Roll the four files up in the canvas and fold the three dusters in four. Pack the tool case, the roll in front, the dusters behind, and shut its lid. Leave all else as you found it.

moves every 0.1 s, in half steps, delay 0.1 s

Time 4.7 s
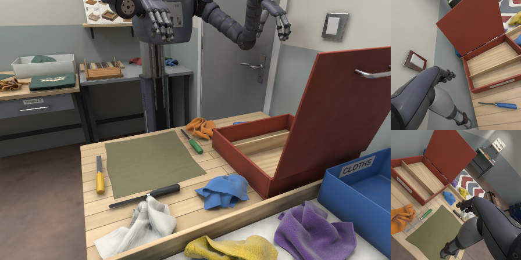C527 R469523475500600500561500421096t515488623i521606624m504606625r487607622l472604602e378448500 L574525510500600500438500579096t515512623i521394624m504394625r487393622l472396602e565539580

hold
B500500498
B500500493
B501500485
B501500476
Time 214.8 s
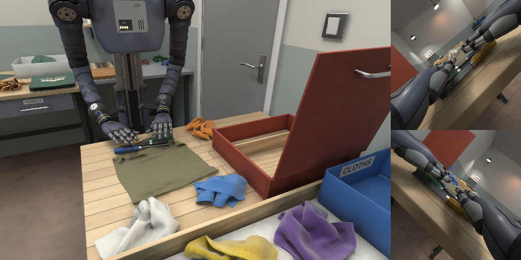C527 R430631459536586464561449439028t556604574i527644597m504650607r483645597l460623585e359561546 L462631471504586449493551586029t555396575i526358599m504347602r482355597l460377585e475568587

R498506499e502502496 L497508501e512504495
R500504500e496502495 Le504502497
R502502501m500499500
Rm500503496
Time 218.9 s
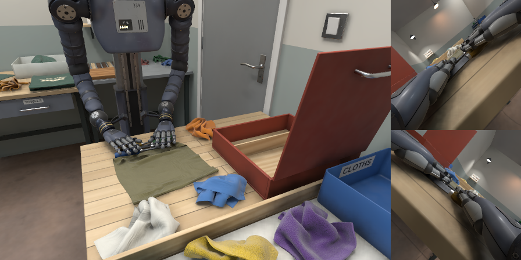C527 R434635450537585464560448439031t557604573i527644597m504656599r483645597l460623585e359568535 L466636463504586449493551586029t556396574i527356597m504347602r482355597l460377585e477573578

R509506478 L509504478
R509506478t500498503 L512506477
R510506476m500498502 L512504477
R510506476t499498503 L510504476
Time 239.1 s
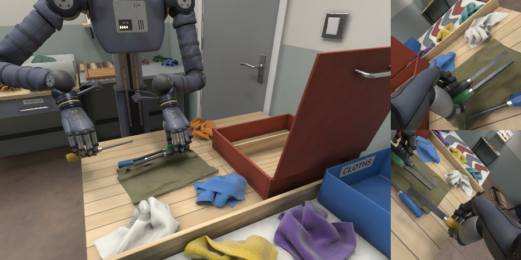C527 R419599409500600500565500424017t515531624i521564626m504563625r487561622l473560609e328549457 L484608423500600501450500586041t516481625i520425626m504426625r487427621l473430609e500575520

L526518450499498502500t501474493i500515497
L521534461
L515544472
L507542486e502496492
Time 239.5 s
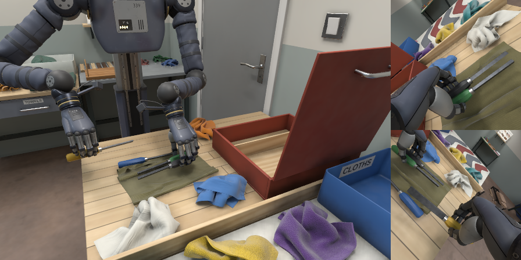C527 R419600409500600500565500424017t515531624i521564626m504563625r487561622l473560609e328549457 L488616415499600501449499586040t516481624i521425626m504426625r487427621l473430609e500573514

L502532496
L501518503
Rr500499500 L499506502
hold
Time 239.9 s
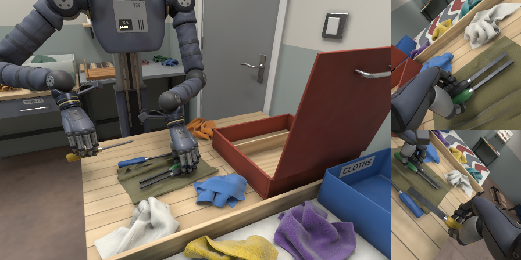C527 R419599409500600500565500424017t515531624i521564626m504563625r487562622l473560609e328549457 L488620415499600500449500586040t516481624i521425626m504426625r487427621l473430609e500573514

hold
Lt500481496i500511498m500505499r500502500
Lt500494499i500504500m500502500r500501500
Lt500501500i500499500m500499500r500499500l500499500
Lt500502500i500498500m500498500r500498500l500497500
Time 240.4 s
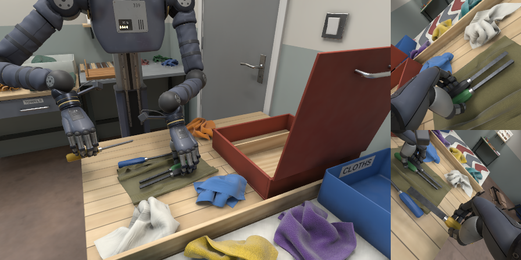C527 R419600409500600500565500424017t515531624i521564626m504563625r487562622l473560609e328549457 L488620415499600500449500586043t516482624i521424626m504425626r487426622l473430609e500573514

Lt500503500i500497500m500496500r500496500l500496500
Lt500503500i500496500m500496500r500495500l500495500
Lt500504500i500496500m500496500r500495500l500491500
Lt499503500i500498500l500492500
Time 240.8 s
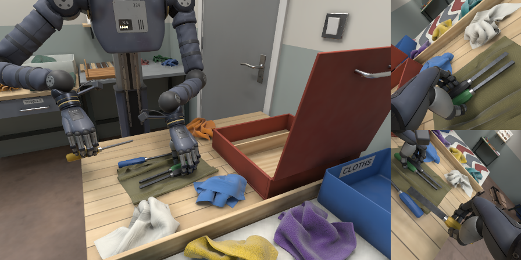C527 R419599409500600500565500424017t515531624i521564626m504563625r487562622l473560609e328549457 L488620415499600500449500586051t516486625i521420626m504421626r487421621l472424610e500573514

Lt499501500r500498500l500494500
hold
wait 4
R508500497 L500486500
R520500492501502498500 L502472501
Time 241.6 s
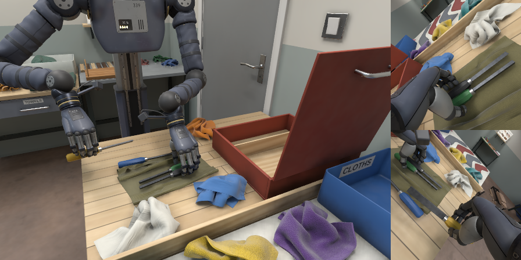C527 R419600408500600500565500424017t515531624i521564626m504563625r487562622l473560609e328549457 L488619415499600500449500586053t515487625i521419626m504419626r487419621l472418610e500573514

R533500488501504498500 L504456505
R543500487501506498500 L511448510
R555502490501506498500t501525490r501498500 L521452520500504500500e538494509
R560504493502506496500 L532464530500506500500e551494520
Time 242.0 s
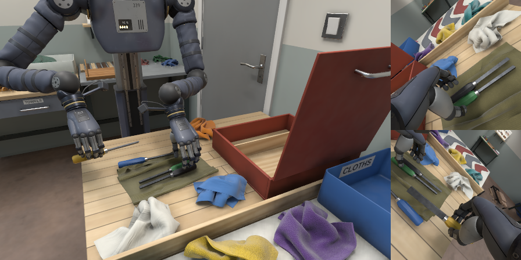C527 R426600406502600501563500422017t515531624i521564626m504563625r487562622l473560609e337555455 L489610417499600500449500586053t515487625i521419626m504419626r487419621l472418610e504572515

R564506495502506496500 L539472537500506500500
R564508495502506496500 L540474539500506500500
R564508495501506498500 L540474539500506500500
R561508496501506498500 L540476539502506501500
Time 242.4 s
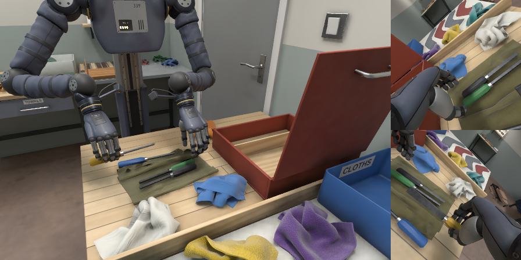C527 R442602405504600503559500419017t515531624i521564626m504563625r488562622l473560609e350562453 L498603426500600500454500589053t515487625i521419626m504419626r487419621l472418610e513572523

R562508499502506496500 L539476541502506501500
R563510501502506496500 L536478544500506500500
R561514505502504496500r500497499 L528480551500508500500
R559516508 L520482556500510500500
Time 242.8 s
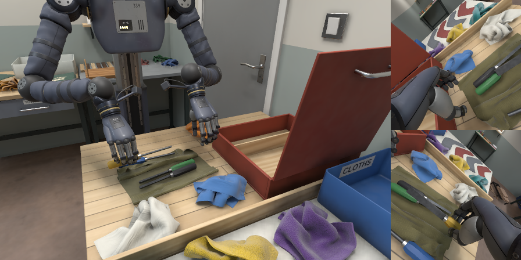C527 R454604405506600504556500417017t515531624i521564626m504563625r488562622l473560609e363566453 L505599434500600500457500590053t515487625i521419626m504419626r487419621l472418610e521570532

R558518515502502496500 L514484559501512498500
R555522515502502496500 L508486558500512500500
R547530514 L506488548502510501500
R536538512501502498500 L506492532502506501500
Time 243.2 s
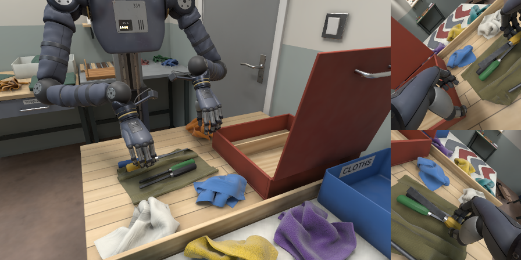C527 R466609408508600506555500416017t515531624i520564626m504563625r487561622l473560609e374569454 L508595446500600500465500594053t515487625i521419626m504419626r487419621l472418610e527567544

R523540508 L503496515
R512532504 L500500504
R502518501
hold
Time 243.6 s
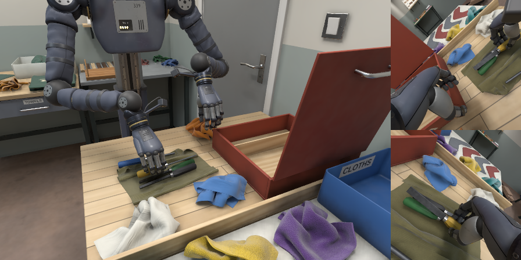C527 R470616409509599506554500416017t515531624i520564626m504563625r487561622l473560609e377570457 L508595450500600500467500594053t515487625i521419626m504419626r487419621l472418610e528567546

hold
hold
R500502500
R500504500
R500504500
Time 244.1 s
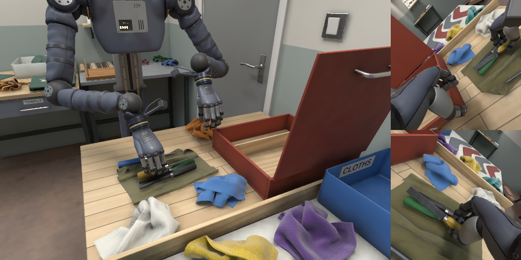C527 R470617409509599506554500416017t515531624i520564626m504563625r487561622l473560609e377570457 L508595449499600500467499594053t515487625i521419626m504419626r487419621l472418610e528567546

hold
hold
hold
Rt501513496i500491497m500495498r500499500
Rt501500500i500499500m500499500r500499500
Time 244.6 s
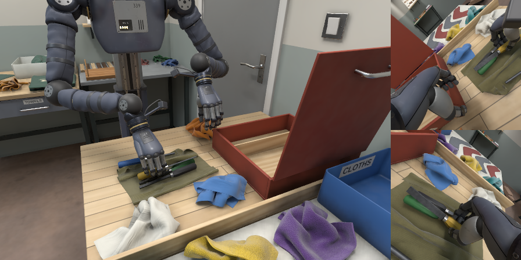C527 R470617409509599506554500416018t515531624i521564626m504563625r487562622l473560609e377570457 L508595449500600500467499594053t515487625i521419626m504419626r487419621l472418610e528567546

Rt500499500i500502500m500502500r500502500l500502500
Rt500498500i500503500m500503500r500503500l500503500
Rt500497500i500504500m500504500r500505500l500505500
Rt500492500i500507500m500508500r500509500l500512500
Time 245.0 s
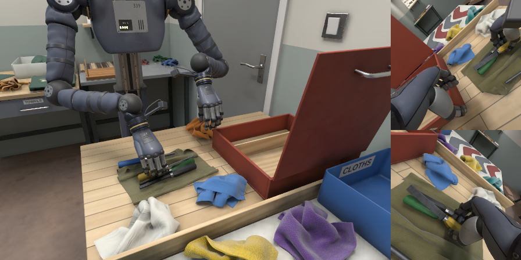C527 R470617409509599506554500416024t515528624i521567626m504566625r487564622l473563609e377570457 L508595449499600500467499594053t515487625i521419626m504419626r487419621l472418610e528567546

Rt500492500i500507500r500509499l500513500
Rr500507499
Ri500501499m500502500
hold
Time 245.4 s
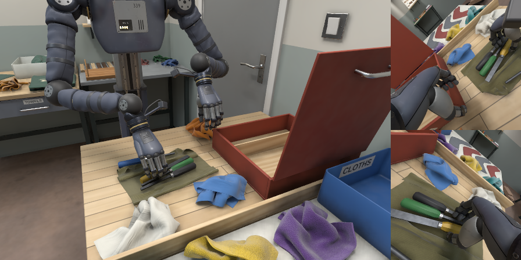C527 R470617409509599506554500416038t515520624i521573625m504573625r487574621l473575609e377570457 L508595449499600500467499594053t515487625i521419626m504419626r487419621l472418610e528567546

hold
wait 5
R497488501
R494474503e489494490
R484464509499502502500
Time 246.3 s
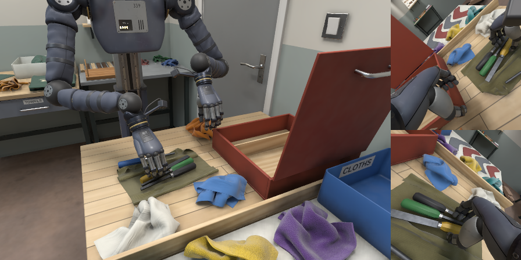C527 R469613410509599506554500416038t515520624i521573625m504573625r487574621l473575609e376570456 L508595449499600500467499594053t515487625i521419626m504419626r487419621l472418610e528567546

R475462518498504504500
R462472530497506505500
R455486538497508505500
R452494540496510507500
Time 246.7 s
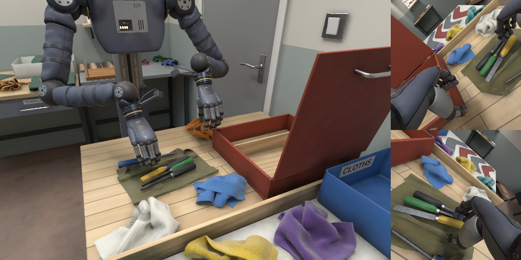C527 R461608416505600503549500413038t515520624i521573625m504573625r487574621l473575609e370571458 L508595450499600500467499594053t515487625i521419626m504419626r487419621l472418610e528567546

R453496541496510507500
R456506540496508507500
R462518539497508505500
R473522531498508504500
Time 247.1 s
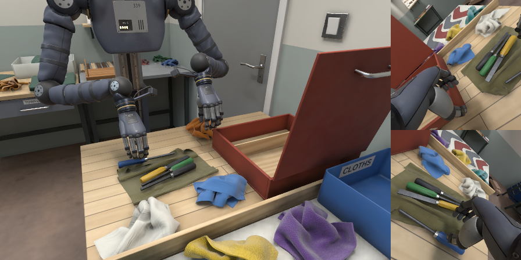C527 R453610424502600500544500410038t515520624i521573625m504573625r487574621l473575609e362573465 L508595449499600500467499594053t515487625i521419626m504419626r487419621l472418610e528567546

R482520522500504504500
R492512511501502503500
L500500500
hold
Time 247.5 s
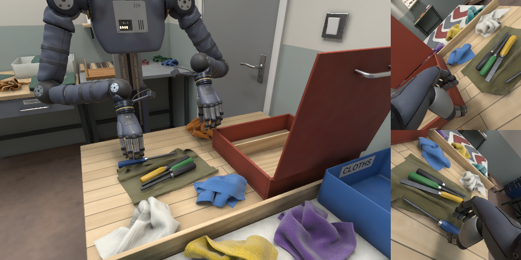C527 R450612427500600500542500409038t515520624i521573625m504573625r487574621l473575609e361573468 L508595450499600500467499594053t515487625i521419626m504419626r487419621l472418610e528567546

R500500500
R500502500
R500514500
R499526502e497498501
R499532502
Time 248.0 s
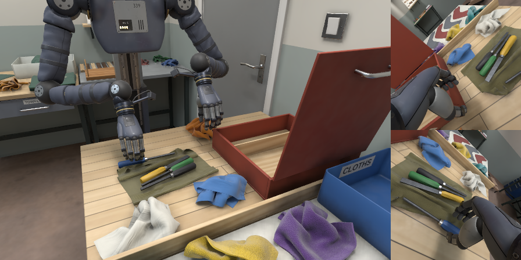C527 R450615427500600500542500409038t515520624i521573625m504573625r487574621l473575609e361573468 L508595450499600500467499594053t515487625i521419626m504419626r487419621l472418610e528567546

R502530501
R501520503
hold
hold
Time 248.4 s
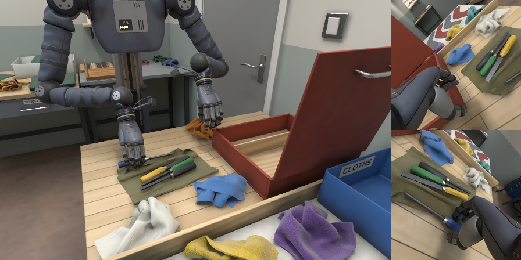C527 R450620427500600500542500409038t515520624i521573625m504573625r487574621l473575609e361573469 L508595450500600500467499594053t515487625i521419626m504419626r487419621l472418610e528567546

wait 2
Rt500504500i500497500m500496500r500496500l500497500
Rt500512500i500489500m500489500r500488500l500489500
Rm500489500r500488500l500489500
Rt500505500i500495500m500497500r500495500l500495500
Rt501508498i500497499m500498499r500496500l500495500
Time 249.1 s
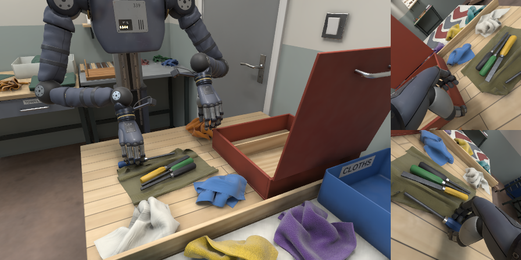C527 R450619427500600500542500409021t515528624i521564625m504564625r487563622l473565609e361573469 L508595450499600500467499594053t515487625i521419626m504419626r487419621l472418610e528567546

Rt502522493i500490497m500494498r500496500l500496500
Rt504534486i499482494m500490497r500496500
Rt504534485m500490496r501494498
Ri499481493m501489496r501494498l500499500
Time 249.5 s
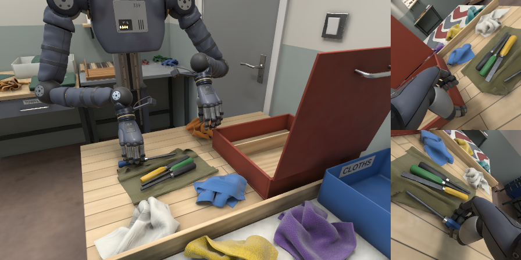C527 R450619427500600500542500409014t516534623i520564625m503563625r487561622l472561609e361573469 L508594450500600500467500594053t515487625i521419626m504419626r487419621l472418610e528566546

Rt503529487i500482494m501490496l500499500
Rt502520491i501486495m501492497r500498499
Rt501515494i501491497m500494498r500499500
Rt500511496i500493498m500496499
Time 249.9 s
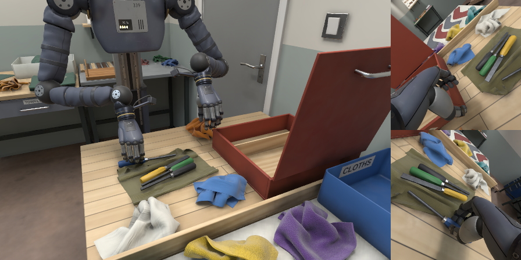C527 R450618427501600500542500409009t517538622i521561624m504562625r488557621l472560609e361573469 L508594450500600500467500594053t515487625i521419626m504419626r487419621l472418610e528567546

Rt500506498i500496499m500497499r500501501
Rt499500500i500499500m500499500
Rt499500500
Ri500499500
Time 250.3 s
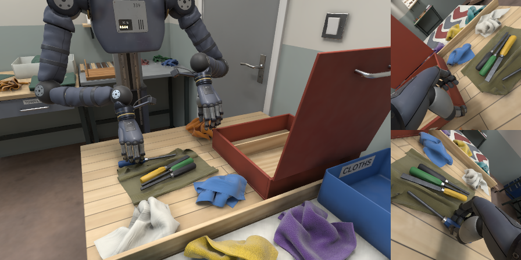C527 R450618427501600500542499409011t516536623i521561625m504561625r488558622l472560609e361573469 L508595450500600500467500594053t515487625i521419626m504419626r487419621l472418610e528567546

Rr500499500
hold
R499508502i500499500m501500500
R498498504t500502500
R497486505
R497476505t500503500i500498500m500498500l500498500
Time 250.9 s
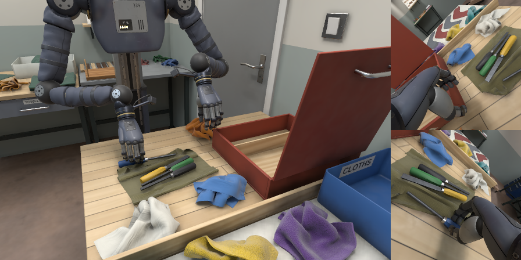C527 R450616427500600500542500409009t516537623i521561625m505562625r488557621l472560609e360573469 L508595449499600500467499594053t515487625i521419626m504419626r487419621l472418610e528567546

R498472504i500497499m499497499r500503500l500502500
R499482502t499503499i500497499l500503500
Rt499495502i500500501m500500501r500503500
Rm500501501
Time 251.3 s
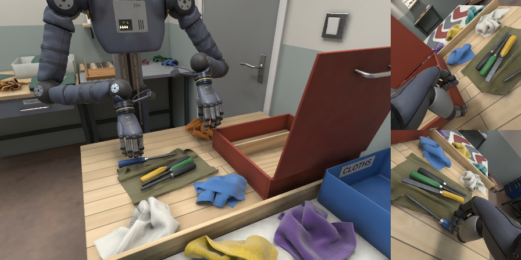C527 R450613428500600500542500409007t515537623i521559625m504560625r488560621l472563609e360573468 L508594450500600500467500594053t515487625i521419626m504419626r487419621l472418610e528567546

Ri500502501
Rt500492500i500506500m500506500r500506500l500506500
R500500500500502500500t500485500i500514500m500513500r500513500l500510500
Rm500513500r500513500l500510500
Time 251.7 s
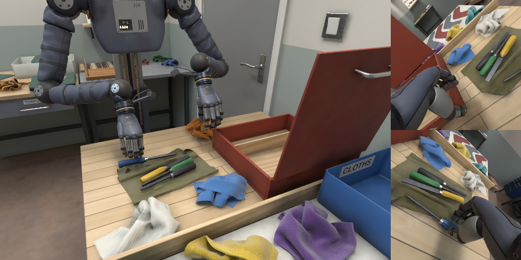C527 R450613428500600500542500409022t515528624i521565625m504565625r488566622l472568610e361573468 L508595450500600500467499594053t515487625i521419626m504419626r487419621l472418610e528567546

R499504502500502500500i500509500m500509500r500509500l500509500
R497506501
R500508500
R500510500
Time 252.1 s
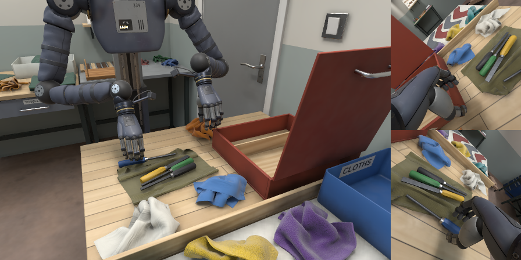C527 R450615428500600500541500409040t515519625i521574625m504574625r488575622l472577610e361573469 L508595450500600500467499594053t515487625i521419626m504419626r487419621l472418610e528567546

R499516502
R499518502
R499516502
R497514505
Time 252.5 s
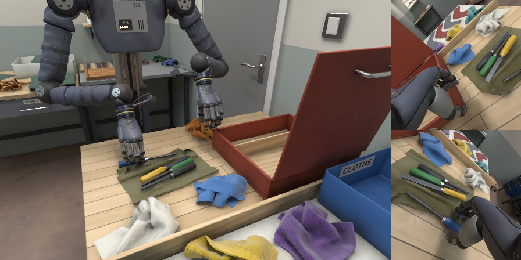C527 R450618428500600500541500409040t515519625i521574625m504574625r488575622l472577610e360574470 L508595450499600500467499594053t515487625i521419626m504419626r487419621l472418610e528567546

R494510511
R493506514
R494504515
R495504513
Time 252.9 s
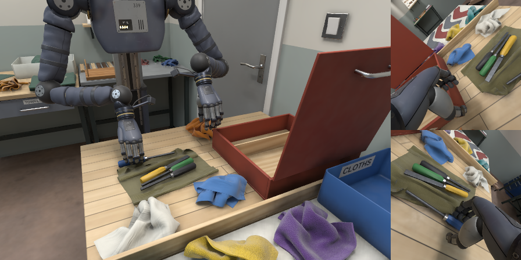C527 R448619431500600500541500409040t515519625i521574625m504574625r488575622l472577610e359574472 L508595450500600500467499594053t515487625i521419626m504419626r487419621l472418610e528567546

R494506511
R495508509
R497506505
hold
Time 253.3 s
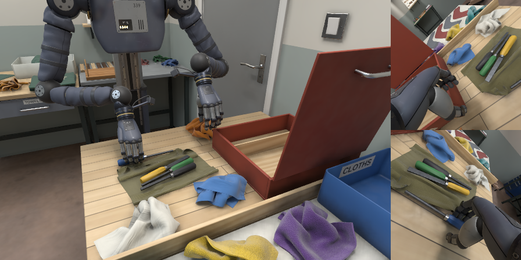C527 R447621432500600500541500409040t515519625i521574625m504574625r488575622l472577610e358574473 L508595450499600500467499594053t515487625i521419626m504419626r487419621l472418610e528567546

hold
R501498498499498502500t500508500i500494500m500494500r500494500l500495500
R502498496t500514500i500488500m500488500r500488500l500489500
R503500495t500514500i500488500m500488500r500488500
R500500496500498500500t500504499i500498499m500498499r500494500
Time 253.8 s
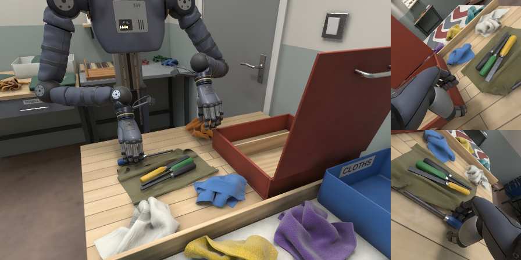C527 R448621432499600500542500409021t515529625i521565626m504565626r488565622l472568610e358574473 L508595450499600500467499594053t515487625i521419626m504419626r487419621l472418610e528567546

Rt501514495i500494497m500497498r500496500l501495500
R500500500t503527489i499487495m500494497r500496499
Rt504534485i499481494m500491497r500494498
Rt503531486r501493498
